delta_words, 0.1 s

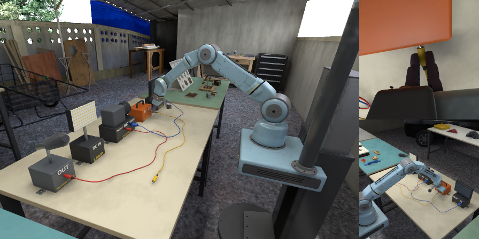R -144 455 1166, -31 95 10, 29 -1 96, 10. Base. Camera 508, 2 40 92, 100 -5 0

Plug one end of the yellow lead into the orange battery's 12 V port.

R left 9 away 3 close 10 B500500500
